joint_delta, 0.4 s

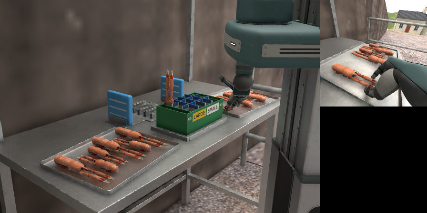R joints 98 86 92 -45 47, 18 -559 18, 39 -37 -84, -69 -73 0, 14, tips 16 26 124, 16 67 125, 7 43 69. Torso joints 916. Base. Camera 320 925 522, 1 -95 -32, -100 -1 0

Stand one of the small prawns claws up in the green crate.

R500481517502497498t499502500i500498500m500500498 B500500500
